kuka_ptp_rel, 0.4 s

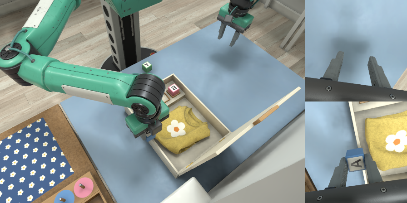R joints 84 48 -76 86 -95 98 37, 662 -326 880, 1 1 -100, -1 100 1, 31. L joints 101 40 -95 114 98 -88 -6, 512 142 902, 0 0 -100, -98 -18 0, 46. Torso joints 500. Camera 882 -466 1474, -43 30 -85, 56 83 1

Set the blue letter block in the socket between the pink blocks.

R: PTP_REL {A1 -0.21, A2 0.27, A3 0.04, A4 4.34, A5 0.61, A6 0.28, A7 -10.46}
R: GRIP(26.6)
